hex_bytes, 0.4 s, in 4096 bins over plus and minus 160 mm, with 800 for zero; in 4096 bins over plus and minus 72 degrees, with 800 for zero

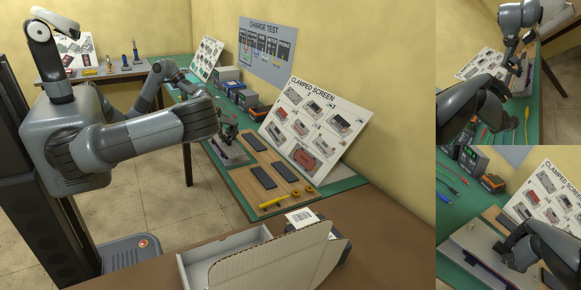R 36 540 877, 3 100 -2, 92 -2 40, 9, tips 17 34 123, 25 60 124, 6 60 125, -13 42 57. L -109 478 1047, 22 97 -6, -81 21 54, 40, tips 17 -18 123, 26 -75 125, 6 -75 124, -13 -41 67. Base. Camera 1398, 0 55 84, 100 0 0

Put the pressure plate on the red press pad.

8037FE81E800800800FFF80080080080080080080080080080080080080080080080080080094A800800800800800800800800800800800800800800800
